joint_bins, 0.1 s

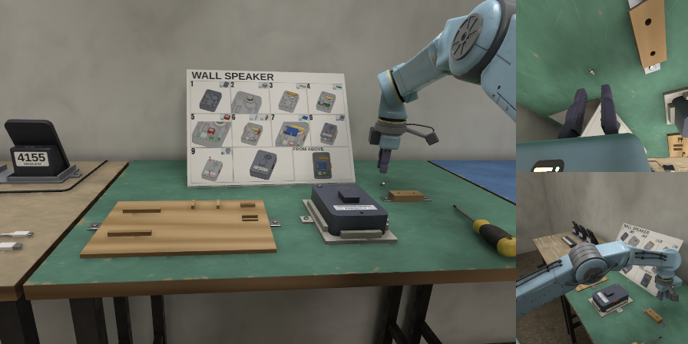R joints 30 64 13 47 -35 79 -103, 702 -304 854, 6 -3 -100, -87 49 -7, 23. Torso joints 458. Base. Camera 79 264 1091, 89 -34 -31, -35 -94 3

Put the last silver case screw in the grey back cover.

129 131 130 126 127 126 116 80 128 128 128 128
